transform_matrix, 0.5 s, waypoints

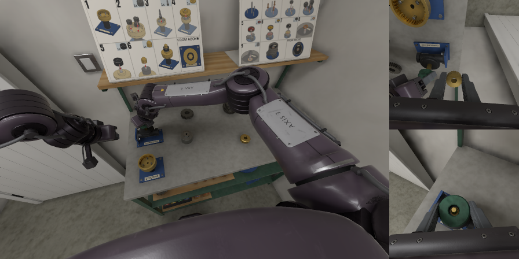R 622 152 1000, 49 33 -81, 57 -82 0, 56. L 488 245 1080, 52 1 -85, 1 100 1, 28. Base. Head -12 51. Camera 131 -13 1499, 61 -13 -78, -21 -98 0
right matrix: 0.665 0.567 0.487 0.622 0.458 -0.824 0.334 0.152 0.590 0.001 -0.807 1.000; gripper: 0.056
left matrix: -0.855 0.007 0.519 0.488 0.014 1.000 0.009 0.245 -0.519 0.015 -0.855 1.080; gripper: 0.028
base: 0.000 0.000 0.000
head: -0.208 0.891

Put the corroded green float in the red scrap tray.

right matrix: 0.695 0.509 0.508 0.614 0.413 -0.861 0.297 0.093 0.588 0.003 -0.809 1.037; gripper: 0.050
left matrix: -0.854 0.007 0.520 0.488 0.014 1.000 0.009 0.246 -0.519 0.015 -0.854 1.080; gripper: 0.016
head: -0.207 0.891
